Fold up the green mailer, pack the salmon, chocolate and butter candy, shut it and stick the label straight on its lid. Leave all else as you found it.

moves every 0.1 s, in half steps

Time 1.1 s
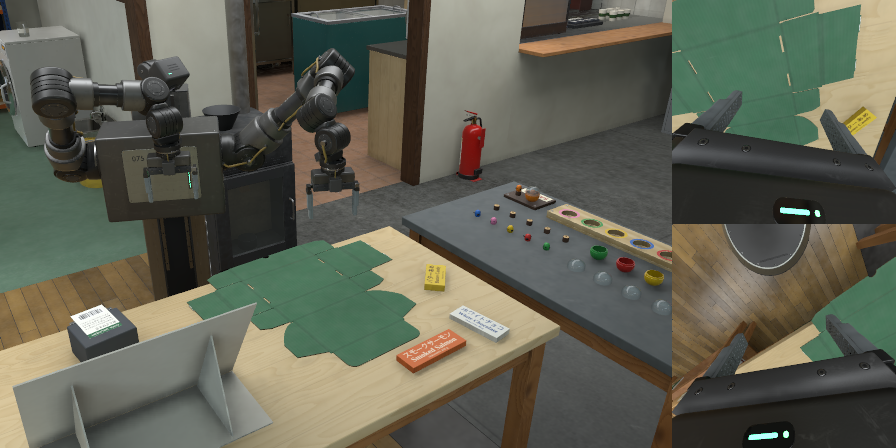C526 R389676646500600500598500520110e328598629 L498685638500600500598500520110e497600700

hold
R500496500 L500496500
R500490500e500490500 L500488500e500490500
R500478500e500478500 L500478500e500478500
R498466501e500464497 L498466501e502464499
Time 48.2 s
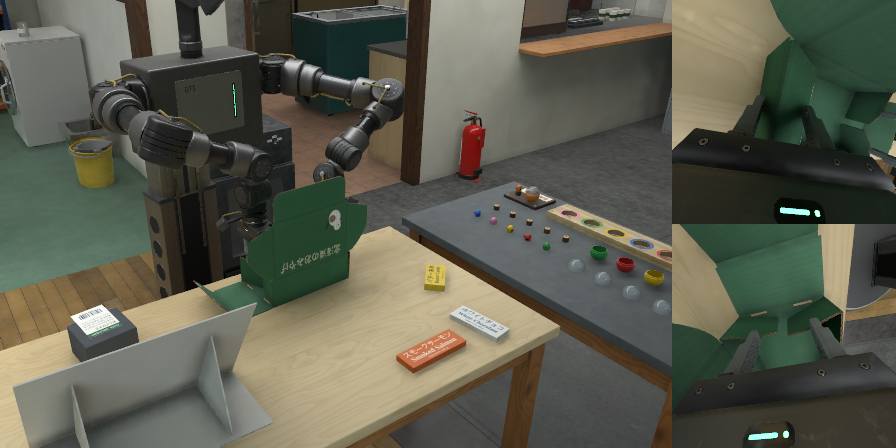C526 R449710611500600500440500580069e408611576 L494716641501586449425466442052e538624710

L506528501522500473490
L510524503520500477500e460484417
L508522504518500478490
L511520504516500482489
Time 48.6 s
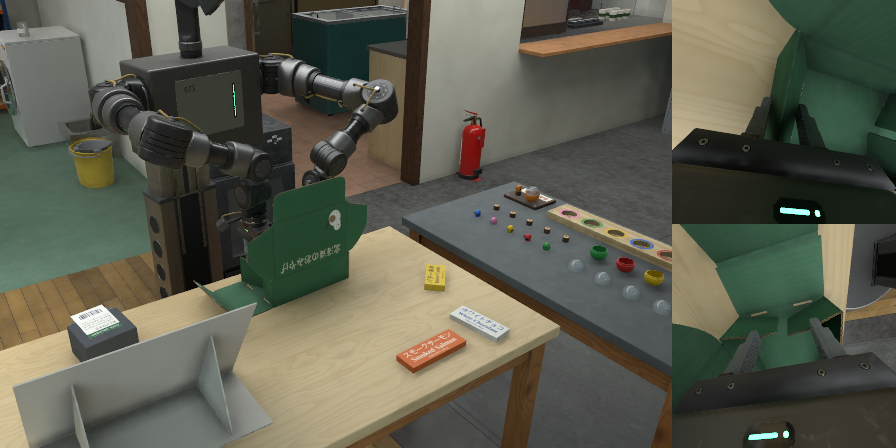C526 R449710611500600500440500580069e408611576 L495720641515590460422486439033e531621694

L511518504515500483490
L512518506512500486490
L511514504507500489490
L512514506505500493490
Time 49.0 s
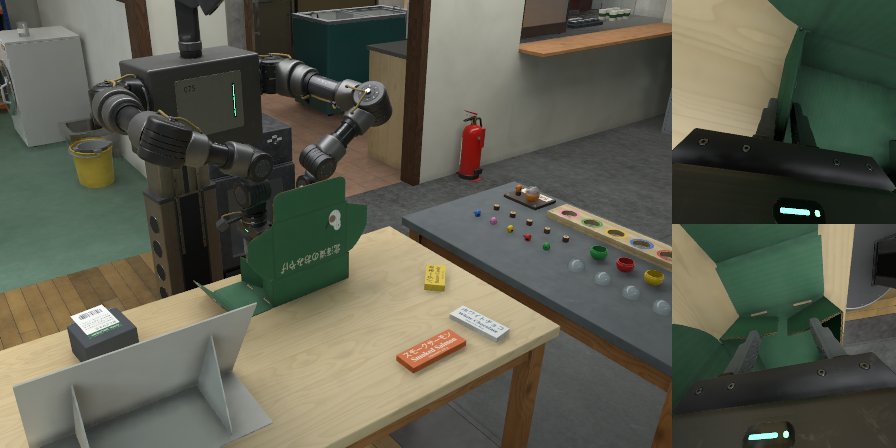C526 R449710611501600500440500580069e408611576 L497722642524591466421499439018e526620686

L510514503
L507512502
L507510502
hold
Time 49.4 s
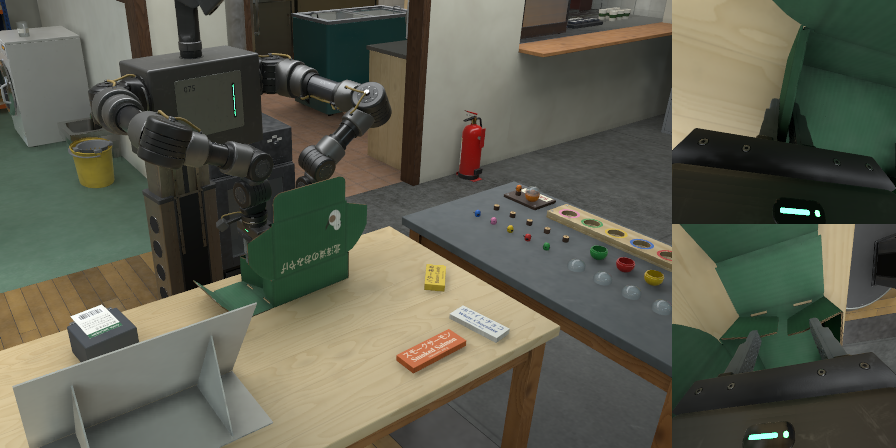C526 R449710611501600500440500580069e408611576 L497722643525591467421500439014e526621686

hold
hold
hold
hold
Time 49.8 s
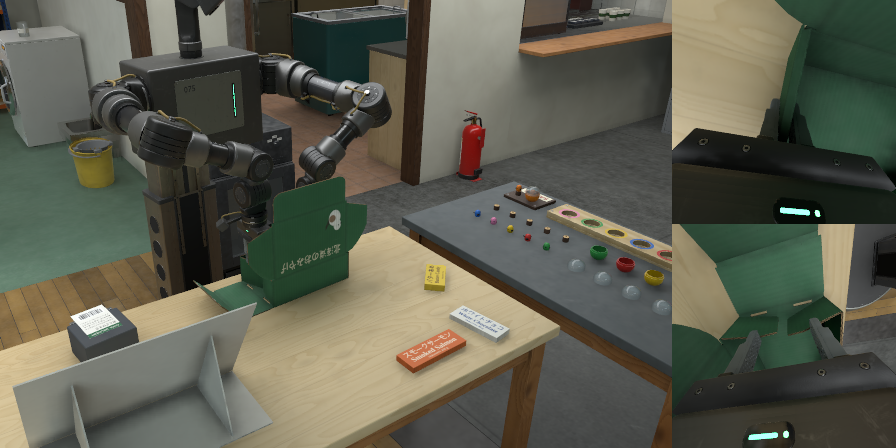C526 R449710611501600500440500580069e408611576 L497723643525591467421500439014e526621686

hold
L506506501501500502496
hold
hold
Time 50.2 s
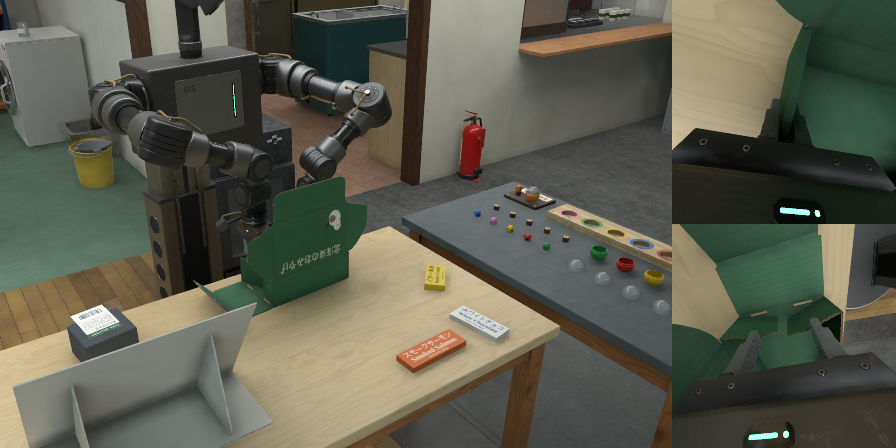C526 R449710611501600500440500580069e408611576 L498723643524591467421500439012e526621687

L504504502502500499497
hold
L503504500
L503506500
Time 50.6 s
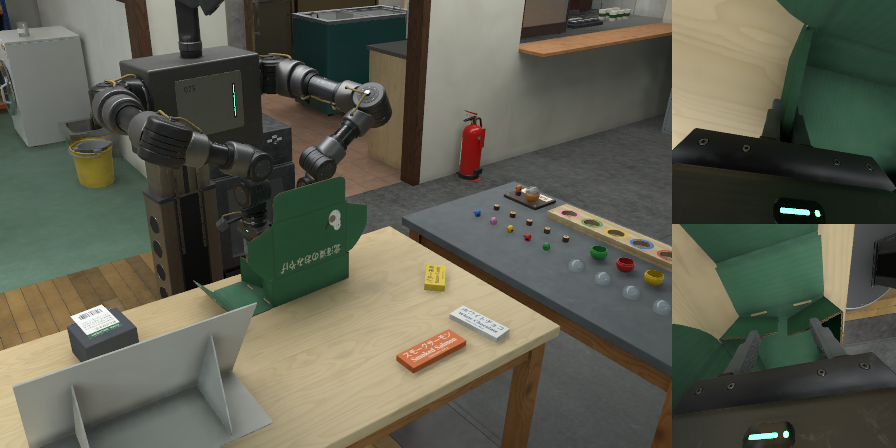C526 R449710611501600500440500580069e408611576 L498723643525591468421500439010e526621686

L503514500500500500497
L503520500
L503526500
L503532500
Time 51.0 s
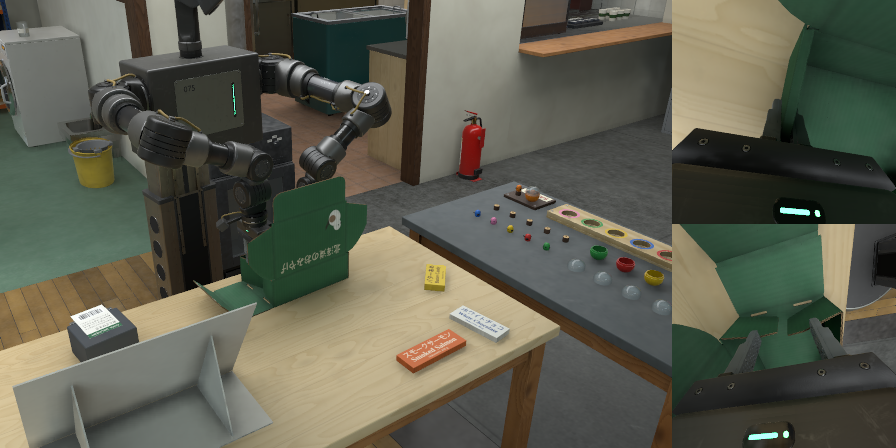C526 R449710611501600500440500580069e408611576 L498723643525591467421500439009e526622687

L503536500
L503538500e502534509
Le503534510
hold
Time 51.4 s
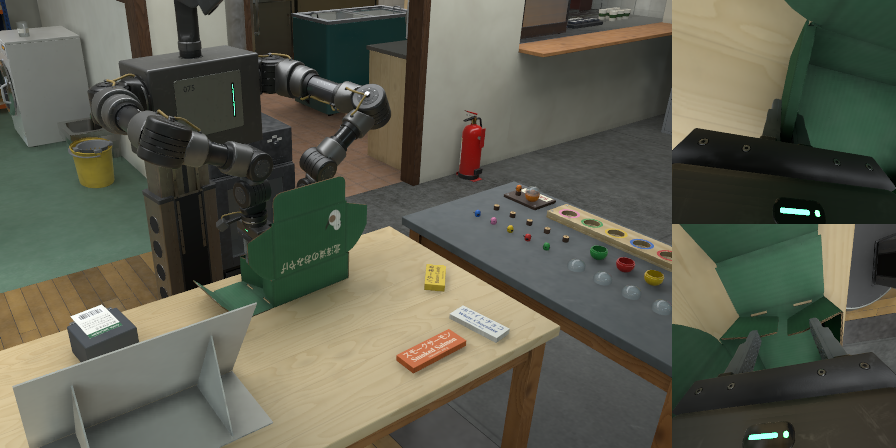C526 R449710611501600500440500580069e408612576 L498724643525592469421500439009e526623687

hold
hold
L503536498
L503538498
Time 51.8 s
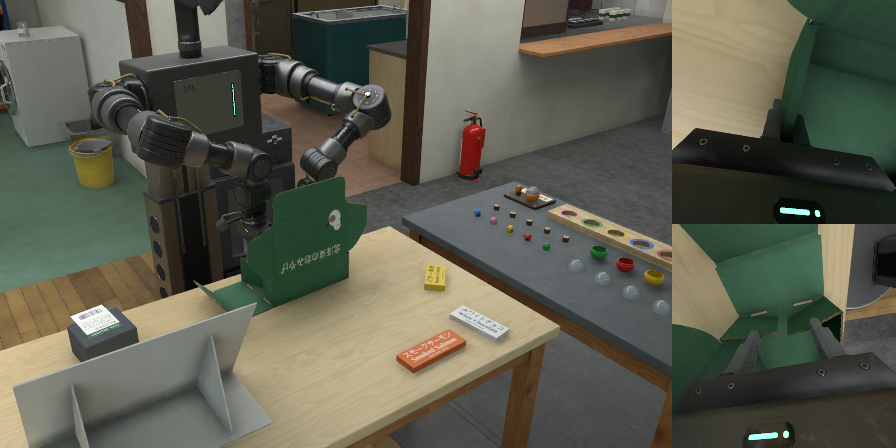C526 R449710611501600500440500580069e408612576 L498724643524592469421500439009e526623687

hold
L505536496
hold
hold
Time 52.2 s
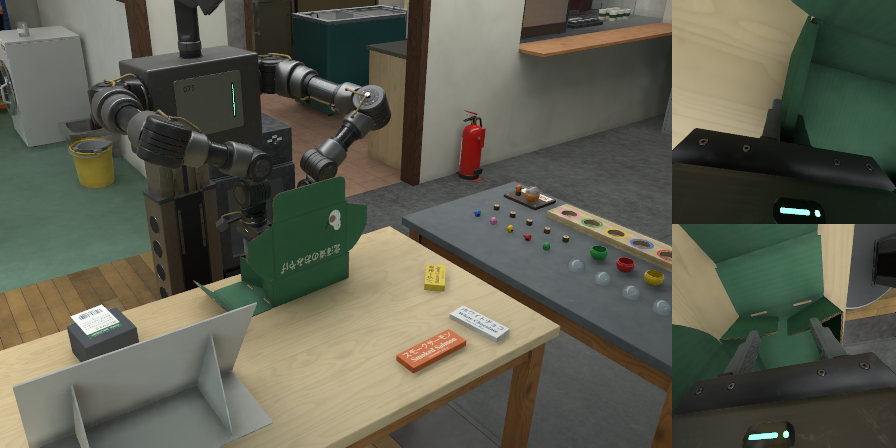C526 R448710611501600500440500580069e408612576 L498725643524592470421500439010e526624687

R498480494500496500486 L505520496
R493444485499484496466 L505510496
R485416471494452482500 L505506496
R469418461488422469460
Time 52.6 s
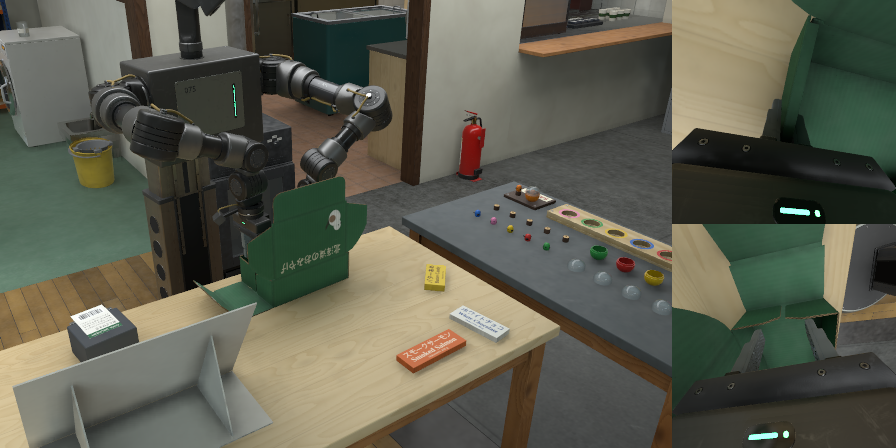C526 R447701608505600499431504572050e403605573 L498725643523593470421500439009e526623687

R449458449482406461466 L505506496495500497500
R435506437477406462465e342520436
R431536435474416467500
R437540440471424470500
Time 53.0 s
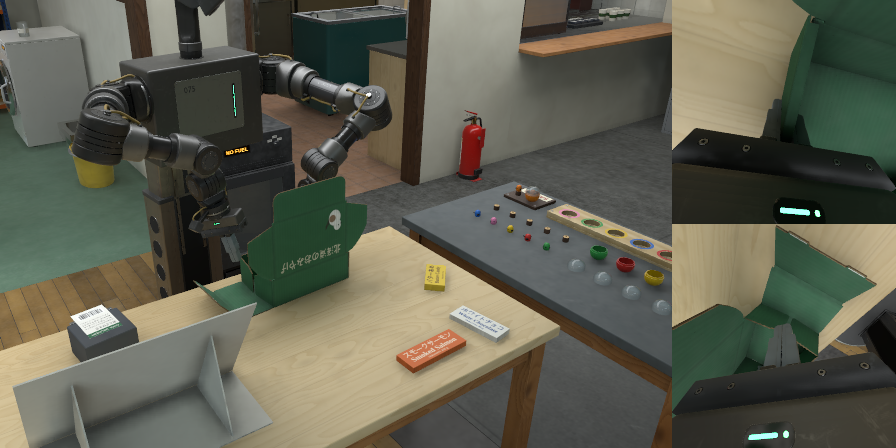C526 R436698597531595497407531518000e375605562 L498725643523592470421500439009e527624688

R442536449469430471500
R443536451466434473500
R442538449463436473500
R445542449462440474500
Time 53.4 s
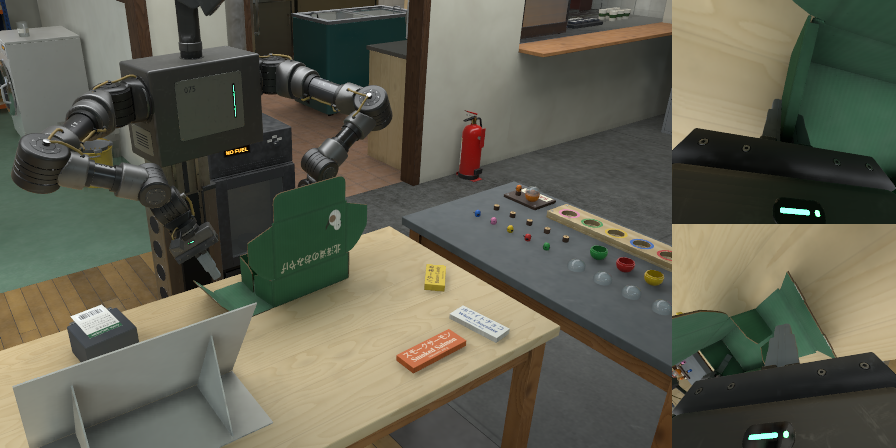C526 R425705588550587495417546470000e342619560 L498725643523592470421500439009e527624688

R456568458469456481500e386560530
R474590474480474488500e449560523
R506592501e509558508
R530574522
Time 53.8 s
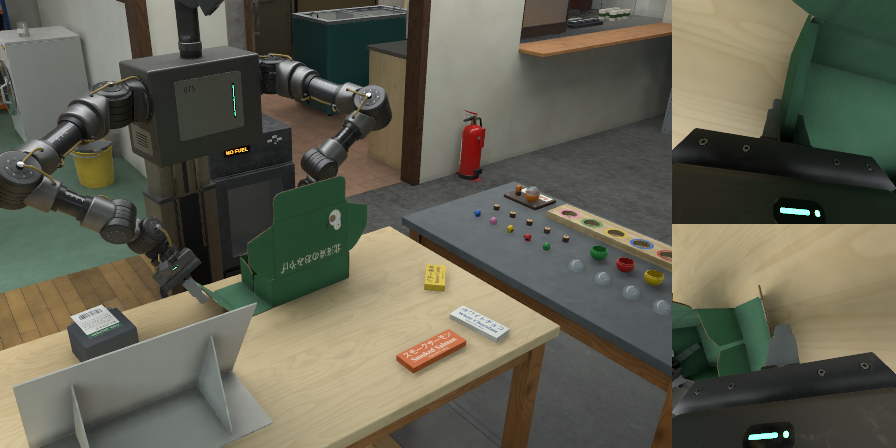C526 R419719582558581494430547446000e328630564 L498725643523592470421500439009e527624688

R534542524
hold
hold
hold
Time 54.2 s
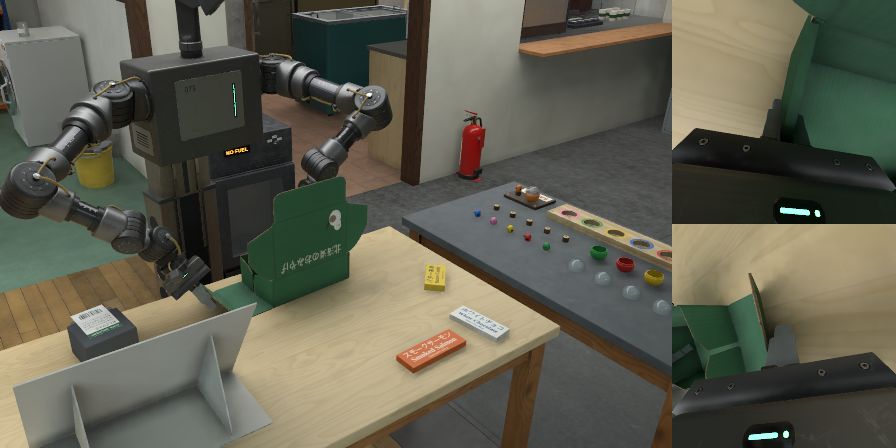C526 R423724585559581494430547446000e333634564 L498725643523592470421500439009e527623688

hold
R518504514500500500510
R533504525500500500514
R533496525
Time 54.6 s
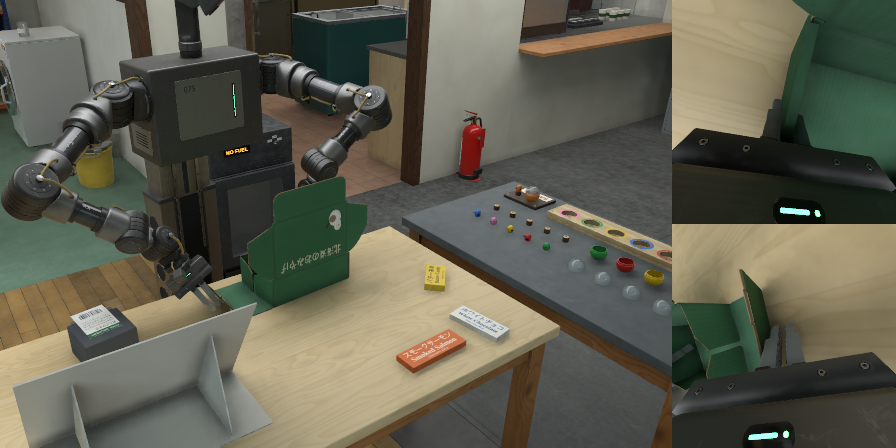C526 R425725587559581494430547446013e336636564 L498725643523592470421500439009e527623688

R521486514500500500510
R513474507
R513466510500500500509
R518460514
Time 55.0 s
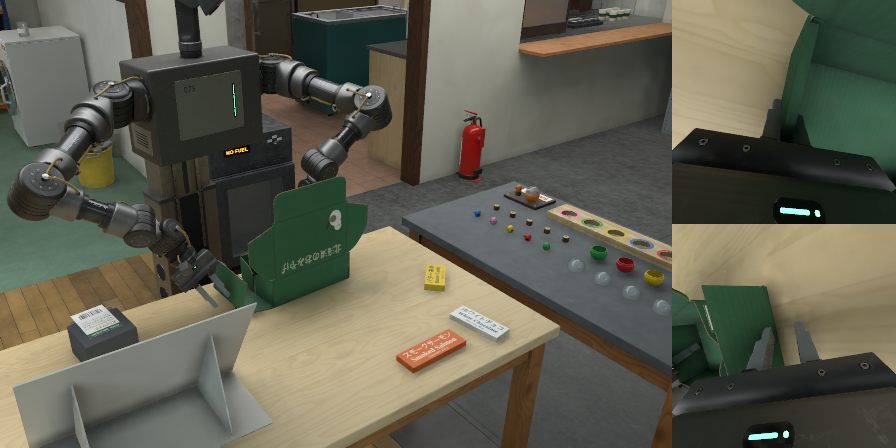C526 R428721589559581493430547446031e339634563 L498725643524592470421500439009e527623688

R524456517
R533456522
R541456529e557472488
R549462535e574474490
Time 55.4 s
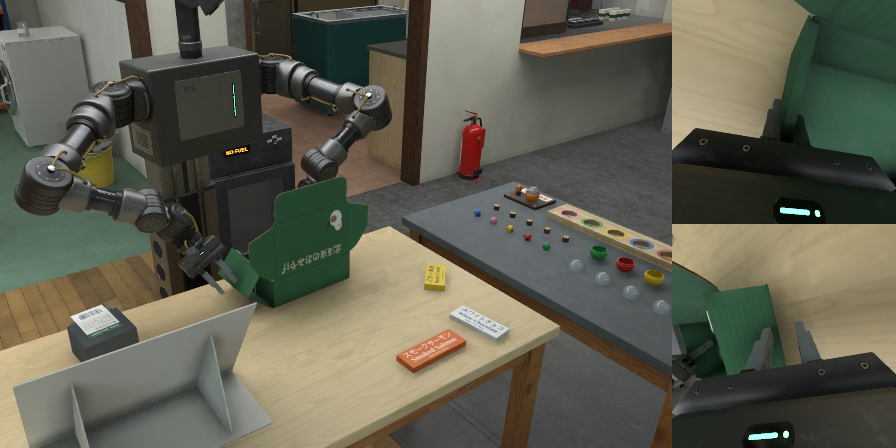C526 R433712593559581493430547446032e346630561 L498725643524592470421500439009e527623688

R553470537
R554478539
R553486537500498500503
R550496537
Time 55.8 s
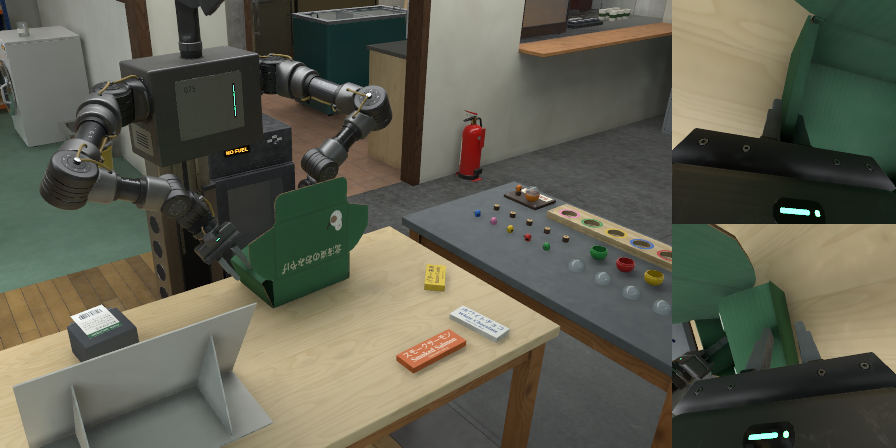C526 R443707601559580494430547446032e360627560 L498725643523593470421500439009e527623688

R547504534501500502514
R538508529
R531508524501500502516
R524516517
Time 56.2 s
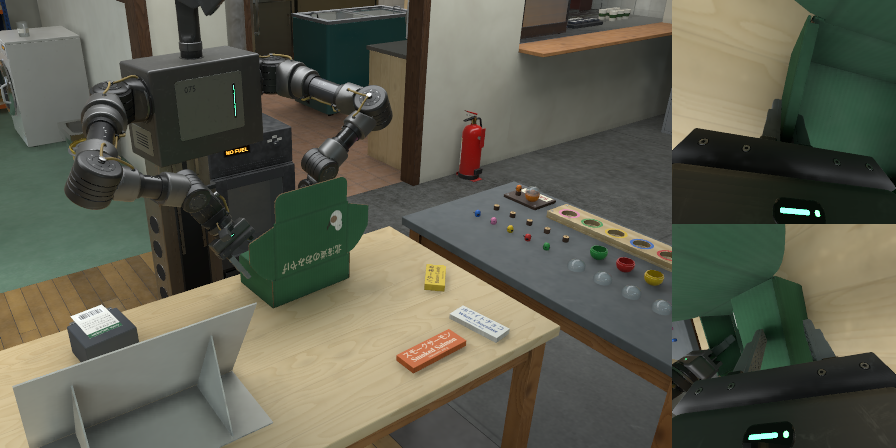C526 R450708606559581494430547446060e372628562 L498725643523593470421500439009e527623688

R517522512498500501505
R512530508495500507500e540510512
R508534504490500513494e562498517
R505536503483500521500e591486525
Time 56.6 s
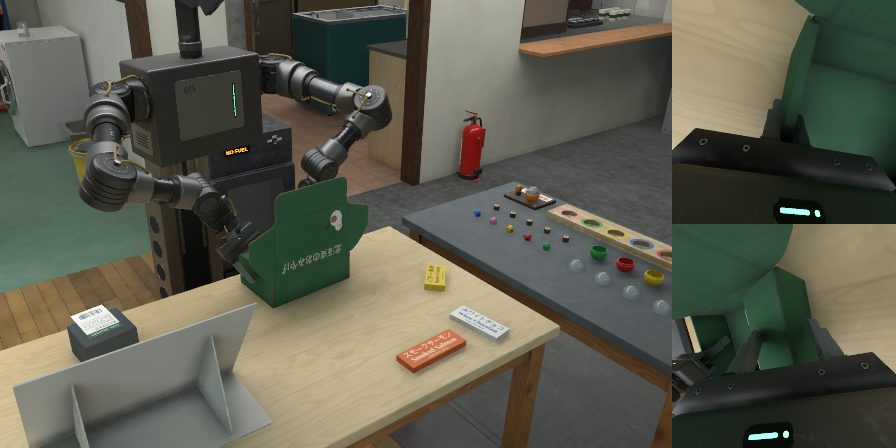C526 R453713608556583492428543445065e380629564 L498725643524593470421500439009e527623688

R503534500480500526486e608478537
R499528498478500527500
R496526495480500526490
R495524494481500525500
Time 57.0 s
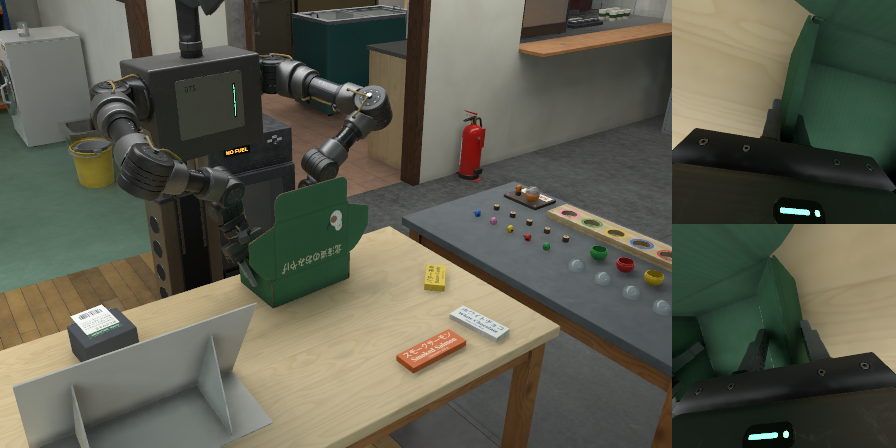C526 R452718608542589480423523440042e399626572 L498725643523593470421500439009e527623688

R495522494483500524490
R491518492485500522489
R492516493486500518490
R490516490488500514490
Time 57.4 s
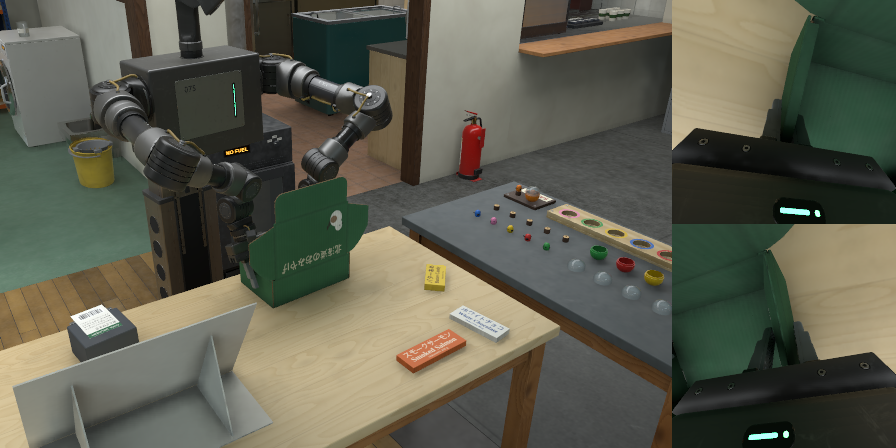C526 R451721607529591471421506439025e410625579 L498725643523593470421500439009e527623688

R491514492493500511490
R491514492498500507490
R492512493500500503500
hold
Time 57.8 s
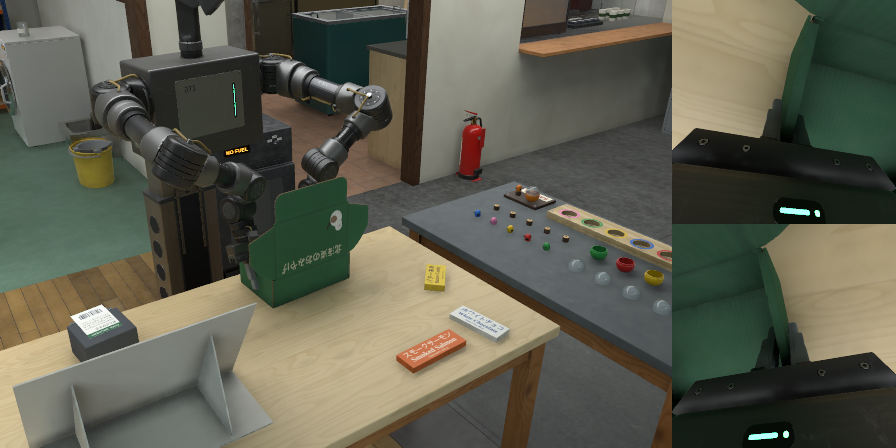C526 R450722606525591468421500439014e413625581 L498725643523593470421500439009e527623688

hold
R496506495
hold
hold
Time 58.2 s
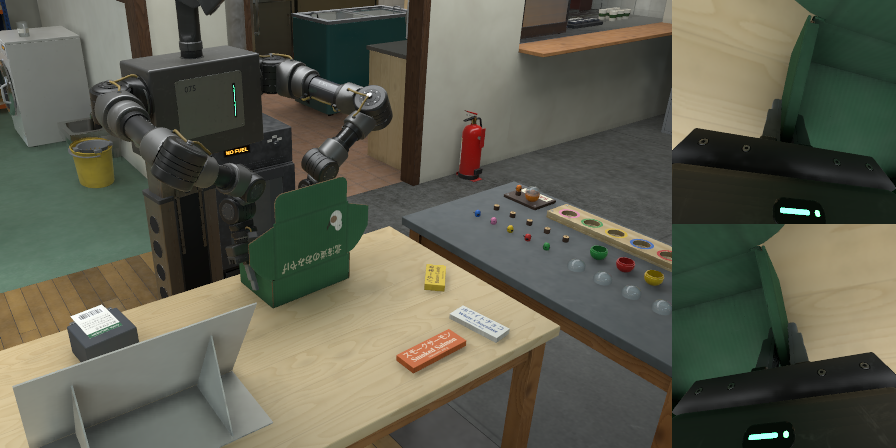C526 R450723606525591468421501439013e413625581 L498725643523593470421500439009e527623688

hold
hold
R498504497500500500497
R498504497500500500497
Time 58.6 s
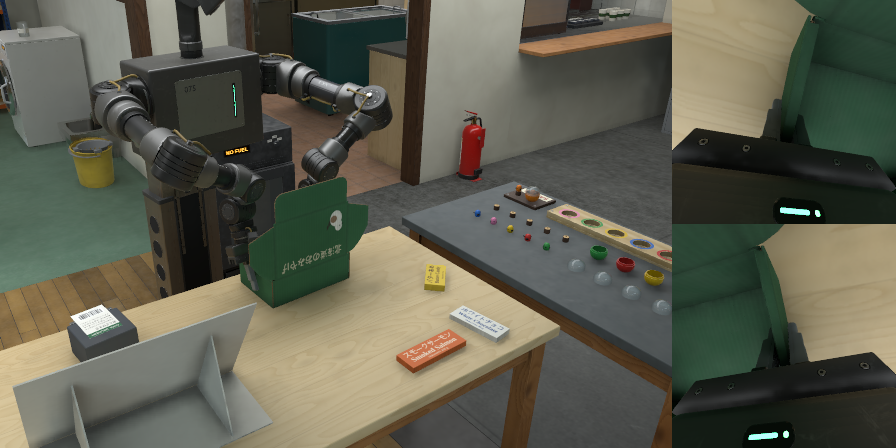C526 R450723606525591468421500439012e413625581 L498725643523593470421500439009e527623688

R498504497500500500497
hold
R498508497498500501497
R498514497
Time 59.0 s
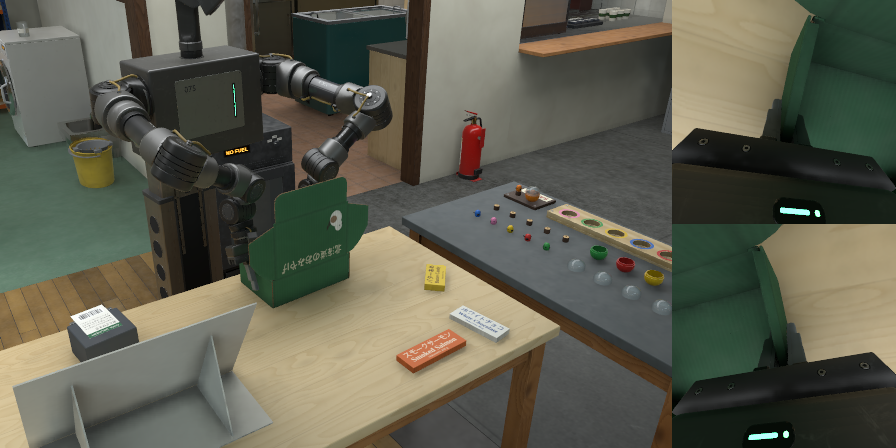C526 R450723606525591468421500439009e413625581 L498725643523593470421500439009e527623688

R499520498500500500500
R499528498
R499532498
R499534498
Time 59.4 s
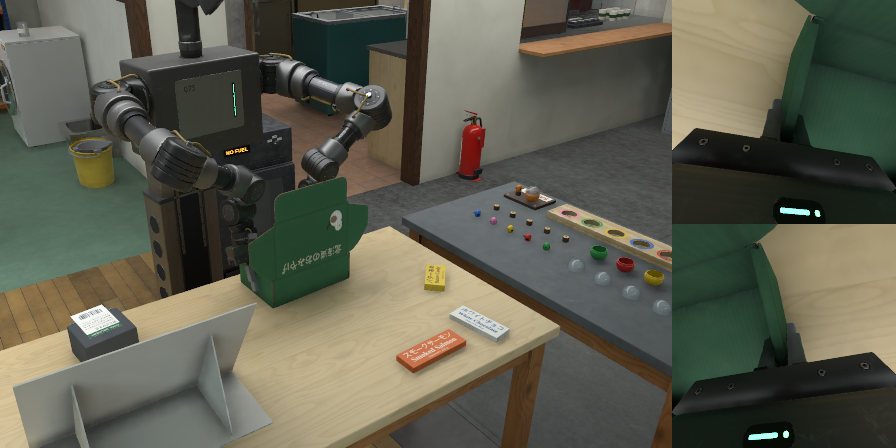C526 R449724606524592468420500439009e412626581 L498725643523593470421500439009e527623688

R500534497
hold
hold
hold
R501514494495498497520 L501504494495500497521
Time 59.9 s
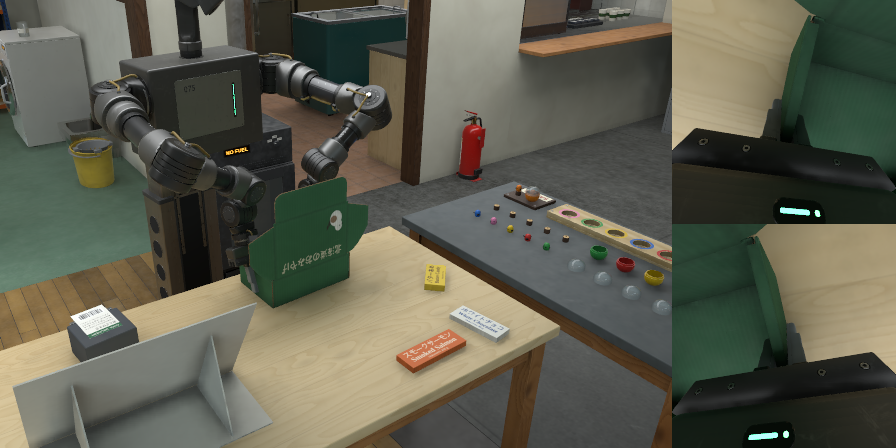C526 R449725606523593470420500440009e412627581 L498725643523593470421500439009e527624688

R501502494 L501498494
R501488494 L501488494
R502472496495500494500e508478504 L499470496
R500446500e510454500 L497442500
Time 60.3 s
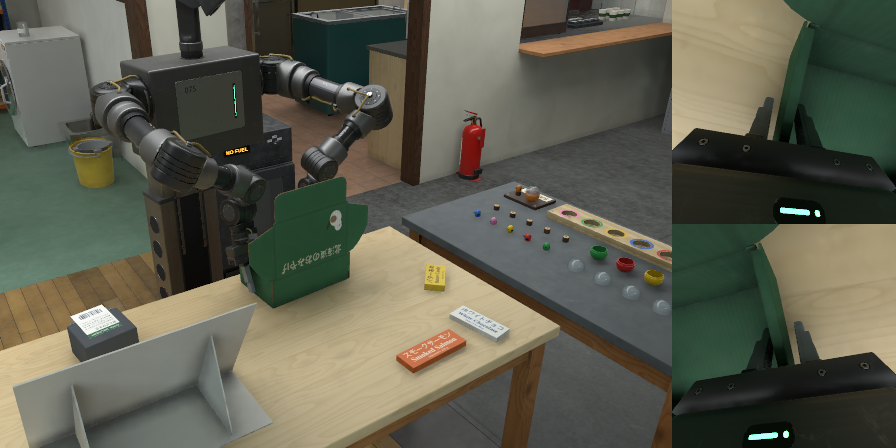C526 R449723605523592469421500439029e412625581 L498723643524592469421500439030e527622687

R498418504e519414505 L497408502
R492390503500498500500e512380506 L507380509501500502500
R481378495502500503500e492370496 L525368516505500503500
R449390471513500510500e428388458 L571392528515500509500
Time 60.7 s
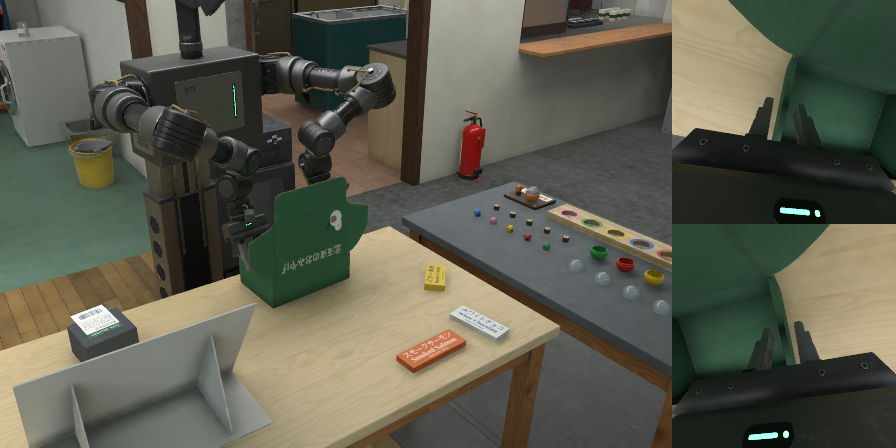C526 R448704606524592469421500439029e414605581 L499702644523592469421500439030e529605690

R418416445521500517500 L614426537522500515500
R393450424527500522500 L646464542527500522500
R386472414530500522500 L655476541526500523500
R384484415529500520500 L652486543525500521500e521486568
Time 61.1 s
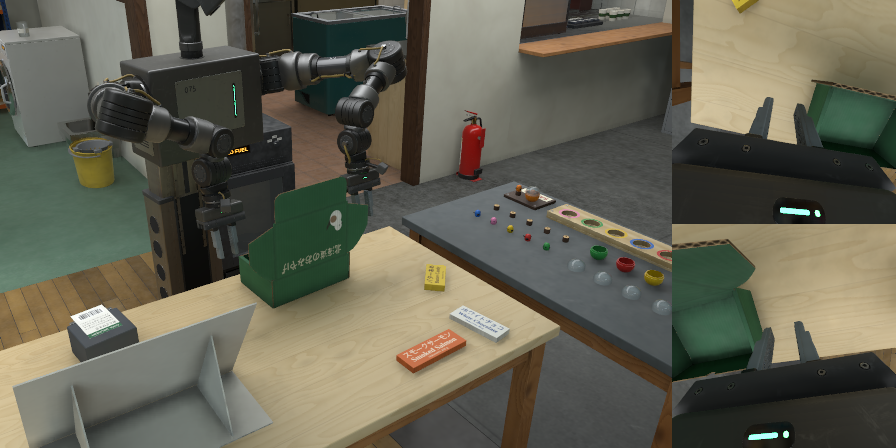C526 R430692593512598483421499439029e386594566 L524692652512598484421500439030e538596712

R390488419528500519500 L643486542525500519500
R405490432522500518500 L623488535521500514500
R425492447518500514500 L599490529517500512500
R458496470e452494497 L559496517
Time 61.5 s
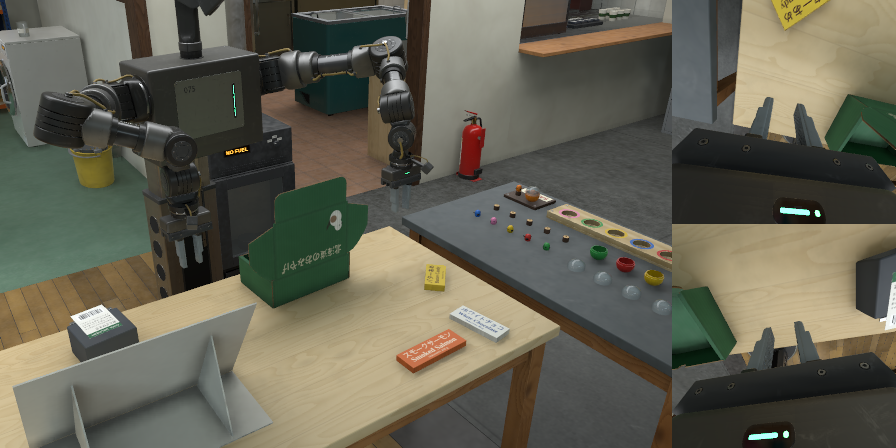C526 R412689580502600499421500439029e360594561 L548689659501600498421500439030e539594715

R482498486
hold
hold
L498500501500500500500
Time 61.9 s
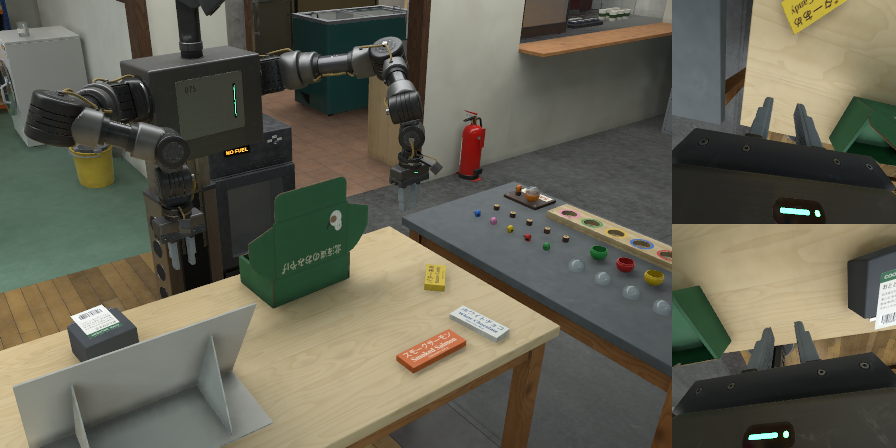C526 R409689578501600500421501439029e357593561 L551689660500600500421500439030e539594714

hold
hold
B502500497
B507500487
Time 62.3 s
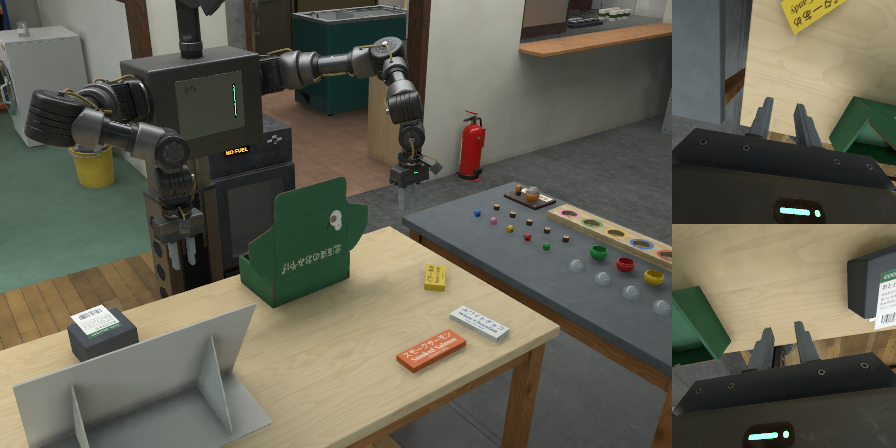C526 R409689578501600500421500439029e357593561 L551689659500600500421500439030e539594714

B515500473
R499504496501500502500 L499502493 B523499461
L498502488 B530499453
R498504494 B535499445
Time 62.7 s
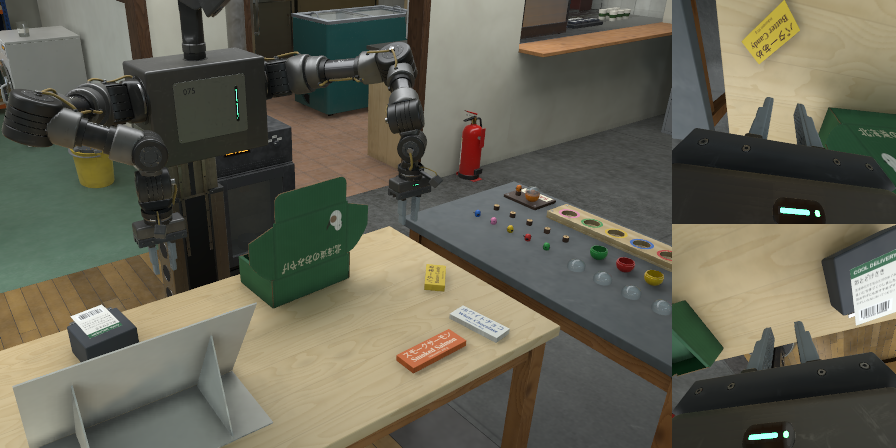C526 R398689570500600500414500450029e345593559 L549689633500600500414500449030e543594689

B539498437
L500500500 B541498430
B541498428
B540498431
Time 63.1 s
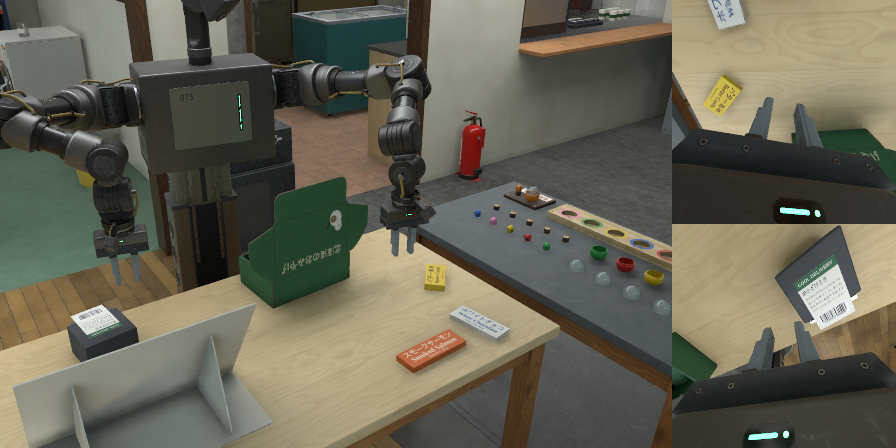C526 R379689557500600500405500468029e324593558 L540689587500600500405500468030e545594643

B537498435
B533499442
B526499453
B519500466
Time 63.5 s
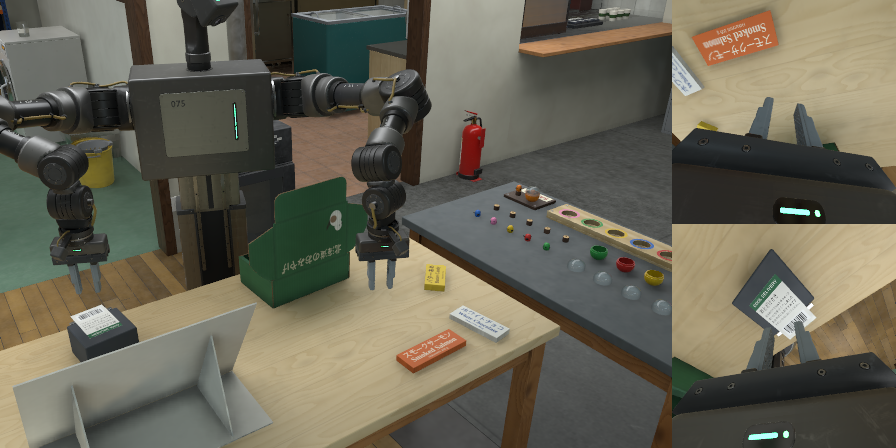C526 R360690549500600501401500485029e307593560 L524689551500600500401500485030e540594606

R502496506 L502498506 B512500477
L502498506
R505498503 L505498506
hold
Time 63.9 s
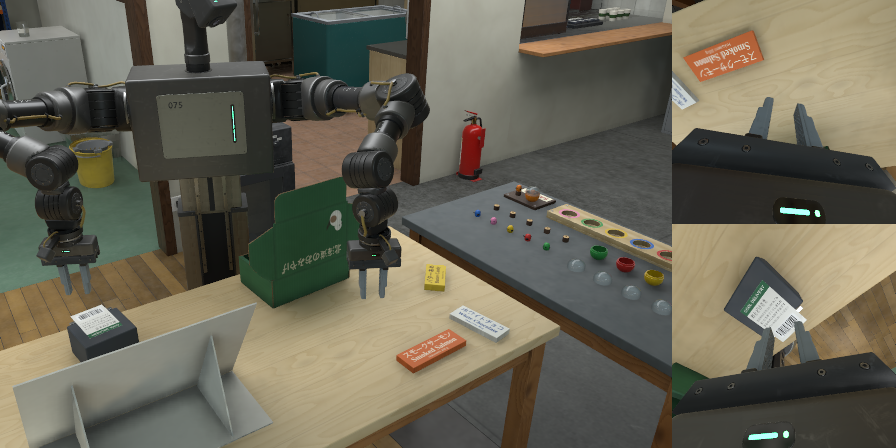C526 R357689548500600500401500489029e304593561 L521689545500600500401500488030e538594599

hold
hold
R498502497
hold
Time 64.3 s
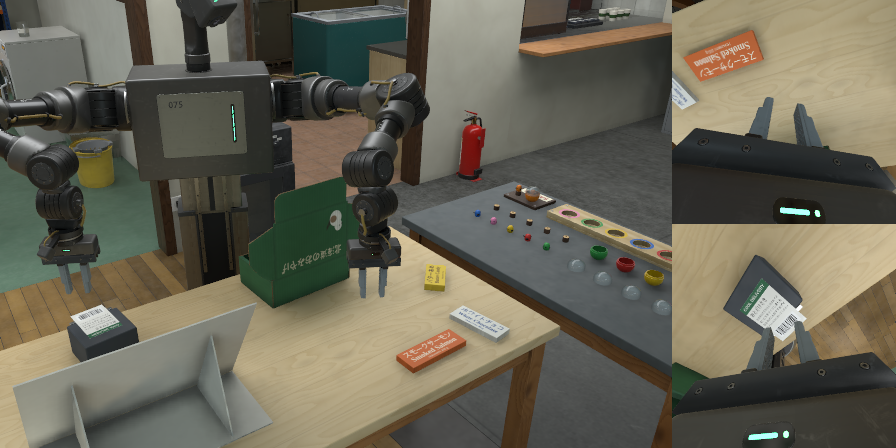C526 R357689549500600500401500489029e304593561 L520689545500600500401500489030e538594598

hold
hold
hold
hold
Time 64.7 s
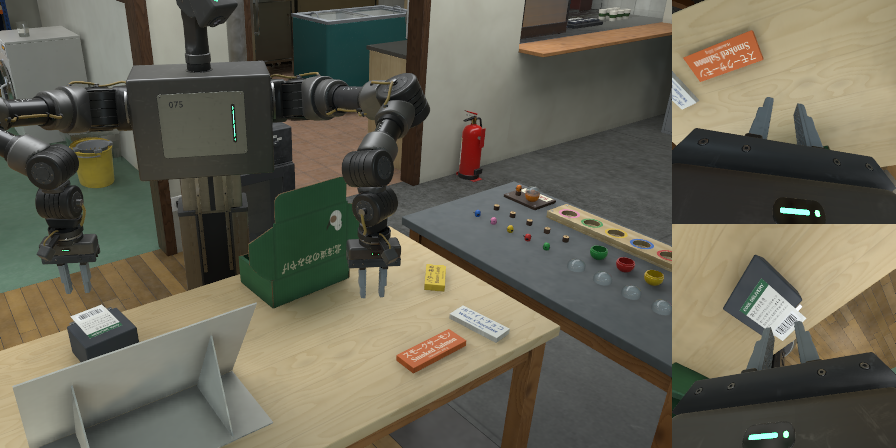C526 R357689549500600500401500489029e304593561 L520689545500600500401500489030e538594598

L534506501500528500513
L571512502500558500529e521512517
L603516505500582500500e530526522
L613520505500592500539e528532519
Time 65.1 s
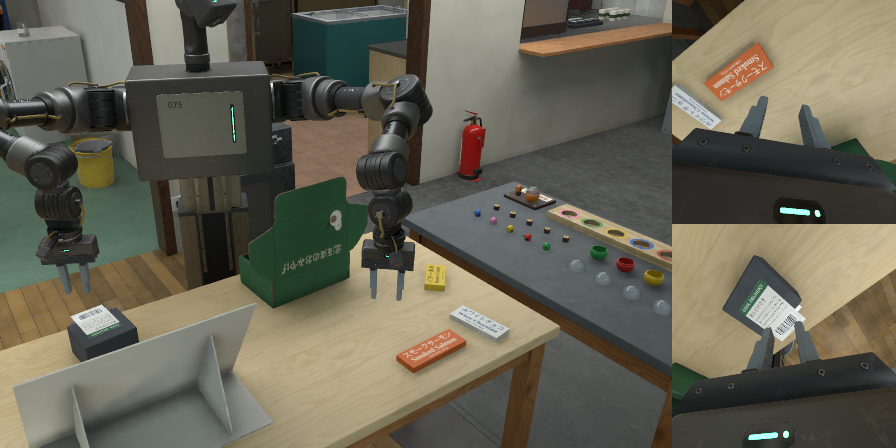C526 R356689549500600500401500489029e304593561 L531691545500600500402500520052e541596601

L618528504500598500500e522534515
L611538501499596498516e513540507
L591560502499578498500e503556498
L564580503499554498500e498568491
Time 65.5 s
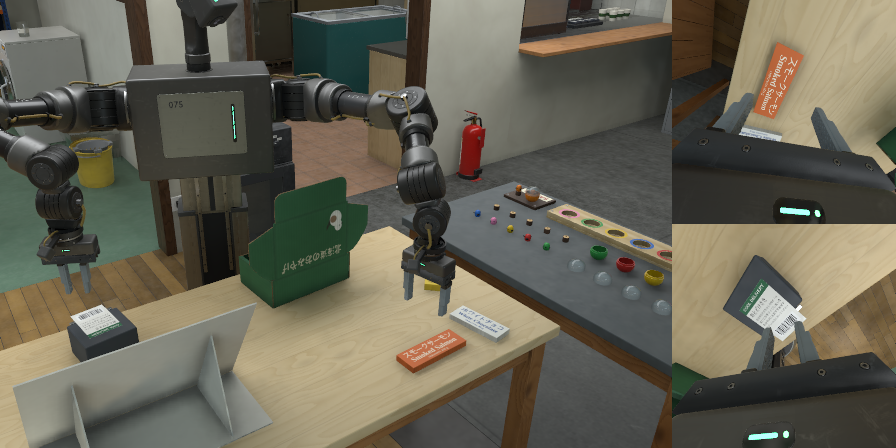C526 R357689549500600500401500489029e304593561 L552698545500600500430500572082e544604602

L535588503500528500500e490568487
L516578500
L503550500
L499516498499500498500
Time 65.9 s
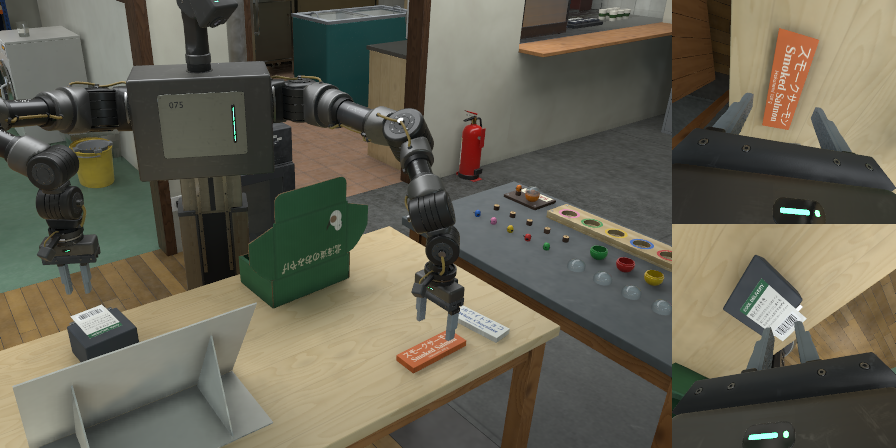C526 R357689549500600500401500489029e304593561 L557713546499600501440499580082e542615600

L497500500
hold
hold
hold
